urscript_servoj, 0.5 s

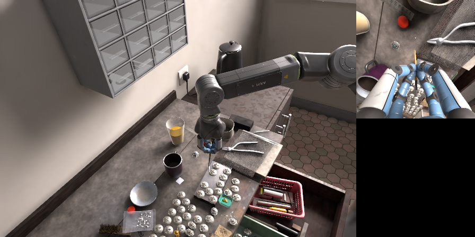R joints -87 -63 -120 57 129 -83 64, 263 -585 868, 0 0 -100, 35 94 0, 3, tips 0 -8 146, 9 0 147, 0 10 147, -10 0 147. Camera 744 -301 1515, -57 -49 -66, -58 81 -10
servoj([-1.5126, -1.1069, -2.0964, 0.9873, 2.2483, -1.4462, 1.1175])
rq_move(251)
set_thumb([0.000, -0.008, 0.146])
set_index([0.009, 0.000, 0.147])
set_middle([0.000, 0.010, 0.147])
set_ring([-0.010, 0.000, 0.147])

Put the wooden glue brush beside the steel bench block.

servoj([-1.7050, -1.2571, -2.1508, 0.7023, 2.2155, -1.4715, 1.3469])
rq_move(255)
set_thumb([0.000, -0.006, 0.145])
set_index([0.003, 0.000, 0.144])
set_middle([0.000, 0.005, 0.145])
set_ring([-0.004, 0.000, 0.144])
